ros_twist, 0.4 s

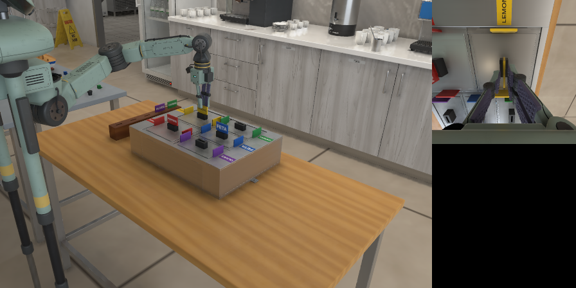R 784 -196 189, 1 -1 -100, 100 0 1, 14. Base. Camera -286 -1261 750, 66 61 -44, 68 -73 2

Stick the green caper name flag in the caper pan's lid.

twist: {linear: {x: 0.023, y: 0.079, z: 0.060}, angular: {x: 0.00, y: 0.00, z: 0.41}}
gripper: {position: 0.018}
cmd_vel: {linear: {x: 0.000, y: 0.000}, angular: {z: 0.000}}
